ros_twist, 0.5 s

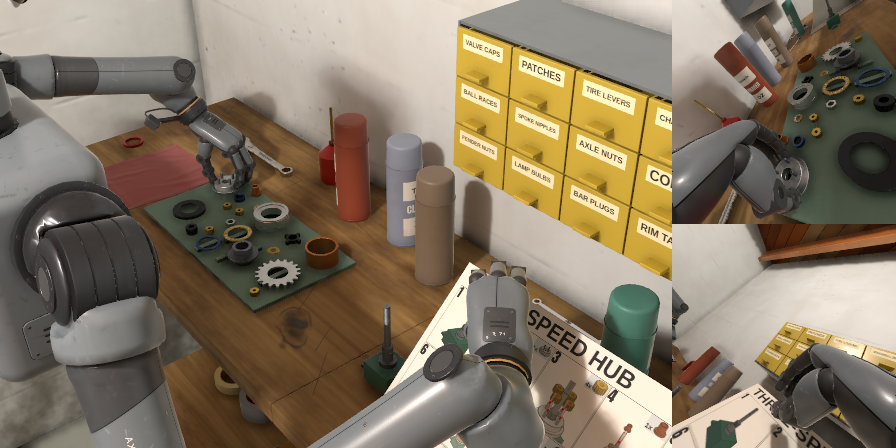R 473 -359 1131, 62 55 -56, 40 39 83, 12, tips 17 32 124, 25 61 124, 6 61 124, -14 61 121. L 554 431 929, 1 0 -100, -58 82 0, 40, tips 17 -18 123, 26 -73 124, 6 -75 125, -13 -41 59. Base. Camera -139 -918 1780, 48 68 -54, 80 -60 -5

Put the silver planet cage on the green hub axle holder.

right_twist: {linear: {x: 0.000, y: 0.000, z: 0.000}, angular: {x: 0.00, y: 0.00, z: 0.00}}
right_gripper: {position: 0.013}
right_thumb: {thumb_x: 0.000, thumb_y: 0.000, thumb_z: 0.000}
right_index: {index_x: 0.000, index_y: 0.000, index_z: 0.000}
right_middle: {middle_x: 0.000, middle_y: 0.000, middle_z: 0.000}
right_ring: {ring_x: 0.000, ring_y: 0.000, ring_z: 0.000}
left_twist: {linear: {x: -0.002, y: 0.000, z: 0.020}, angular: {x: 0.00, y: 0.00, z: 0.00}}
left_gripper: {position: 0.023}
left_thumb: {thumb_x: 0.000, thumb_y: 0.000, thumb_z: 0.000}
left_index: {index_x: 0.000, index_y: 0.000, index_z: 0.000}
left_middle: {middle_x: 0.000, middle_y: 0.000, middle_z: 0.000}
left_ring: {ring_x: 0.000, ring_y: -0.002, ring_z: -0.003}
cmd_vel: {linear: {x: 0.000, y: 0.000}, angular: {z: 0.000}}
